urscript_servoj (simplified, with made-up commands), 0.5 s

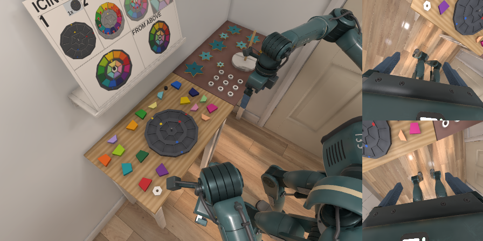R joints 103 18 -86 97 -77 96 -100, 416 -18 230, 0 0 -100, 0 -100 0, 110. L joints 30 104 -11 125 114 -91 55, 311 369 248, 8 -11 -99, 39 -91 14, 110. Torso joints 380. Base. Camera 274 523 819, 36 -41 -84, -73 -69 2
right: servoj([1.7933, 0.3207, -1.5079, 1.6898, -1.3437, 1.6754, -1.7534])
right: rq_move(0)
left: servoj([0.5152, 1.8085, -0.1999, 2.1777, 1.9879, -1.5871, 0.9538])
left: rq_move(0)
set_torso([0.380])
set_base([0.000, 0.000, 0.0000])

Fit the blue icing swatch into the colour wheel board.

right: servoj([1.7930, 0.3208, -1.5085, 1.6900, -1.3445, 1.6750, -1.7534])
left: servoj([0.9439, 1.6295, -0.6113, 2.1648, 1.9086, -1.6885, 0.9785])
